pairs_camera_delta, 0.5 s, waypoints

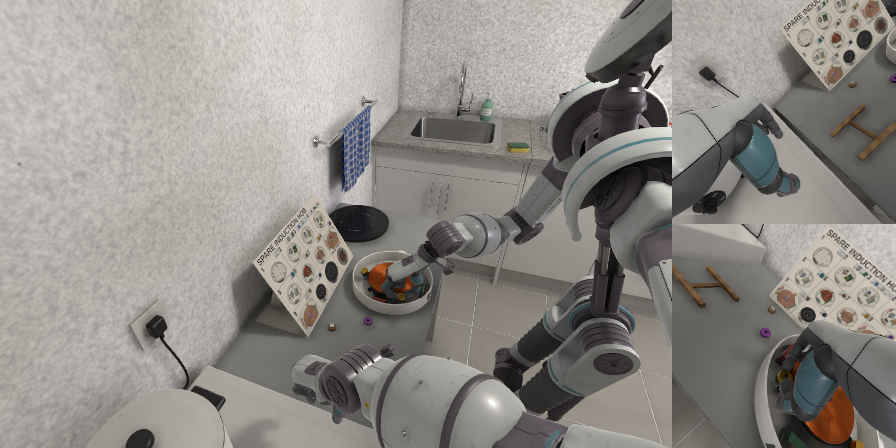R 211 237 1193, 3 83 56, -100 -1 7, 8, tips 21 38 133, 26 76 136, 9 56 79. L -35 379 778, 4 83 56, 77 33 -54, 50, tips 21 -10 153, 21 -106 155, 8 -54 93. Base. Camera 1702, -4 -83 -56

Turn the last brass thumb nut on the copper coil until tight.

R: position x=+2 y=+0 z=+0 rotation rx=+1.2 ry=+17.0 rz=+11.6 grip=-8 thumb thumb_x=+8 thumb_y=+23 thumb_z=-12 index index_x=+5 index_y=-22 index_z=-14 middle middle_x=+0 middle_y=+0 middle_z=+0 | L: position x=+0 y=+0 z=+0 grip=-1 thumb thumb_x=+0 thumb_y=+0 thumb_z=+0 index index_x=+0 index_y=+0 index_z=+0 middle middle_x=+0 middle_y=+0 middle_z=-1 | base forward=+0 left=+0 turn_left=+0.0
